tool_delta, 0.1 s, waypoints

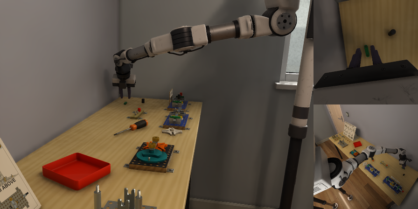R -152 307 1489, 4 89 45, 100 0 -9, 28. Base. Camera 350, 1 23 97, 100 -3 0

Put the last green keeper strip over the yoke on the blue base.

R495499512501500499500 B500500500
